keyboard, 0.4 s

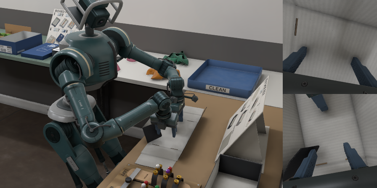R 128 798 1421, 16 91 38, 93 -1 -37, 60. L 195 839 1581, 9 100 -3, -35 0 -94, 99. Base. Camera 853, 1 40 92, 100 -2 0

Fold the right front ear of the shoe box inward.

R> a5 f1 s18 x40
